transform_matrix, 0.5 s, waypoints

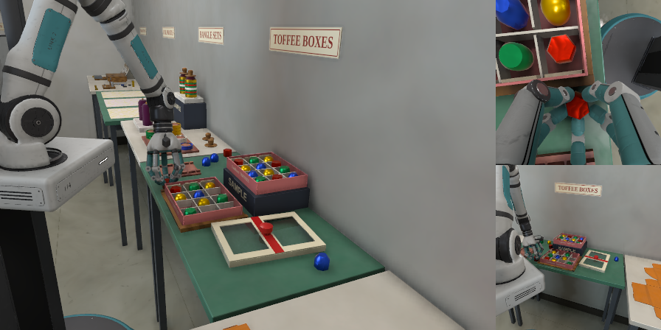R 307 247 29, 11 -28 -95, -83 50 -24, 28, tips 0 -22 146, 20 -7 146, 13 17 146, -14 18 146, -21 -7 145. Base. Camera 631 -783 473, -6 94 -34, 100 8 3
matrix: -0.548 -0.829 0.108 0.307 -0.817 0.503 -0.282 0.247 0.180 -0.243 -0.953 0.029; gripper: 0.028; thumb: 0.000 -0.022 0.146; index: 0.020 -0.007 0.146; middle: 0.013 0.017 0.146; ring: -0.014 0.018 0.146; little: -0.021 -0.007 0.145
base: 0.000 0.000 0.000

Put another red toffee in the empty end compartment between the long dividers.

matrix: -0.539 -0.834 0.120 0.310 -0.824 0.493 -0.278 0.244 0.173 -0.248 -0.953 0.051; gripper: 0.014; thumb: 0.000 -0.019 0.144; index: 0.016 -0.005 0.143; middle: 0.010 0.013 0.143; ring: -0.010 0.014 0.143; little: -0.017 -0.006 0.143
base: 0.001 0.001 0.000
